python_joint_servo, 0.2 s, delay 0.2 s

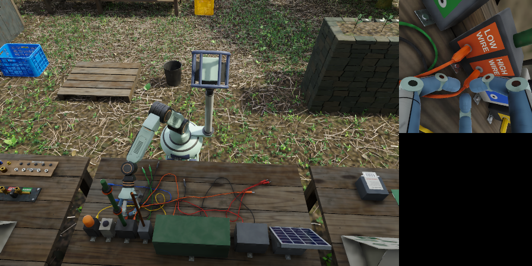R joints 27 17 95 81 24 -32, 661 -217 38, 79 -1 -61, 30 -86 41, 16, tips 0 -17 132, 13 8 132, -14 8 132. Torso joints 26. Base. Camera 1263 189 1359, -67 -2 -74, -3 100 0
arm.servo_j([0.466, 0.288, 1.660, 1.409, 0.422, -0.550])
arm.gripper.move(0.016)
arm.move_thumb(0.000, -0.017, 0.132)
arm.move_index(0.013, 0.008, 0.132)
arm.move_middle(-0.014, 0.008, 0.132)
torso.move(0.026)
base.move(0.000, 0.000, 0.000)

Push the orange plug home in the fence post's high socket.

arm.servo_j([0.469, 0.275, 1.709, 1.580, 0.414, -0.717])
arm.gripper.move(0.004)
arm.move_thumb(0.000, -0.009, 0.132)
arm.move_index(0.007, 0.004, 0.132)
arm.move_middle(-0.008, 0.005, 0.133)
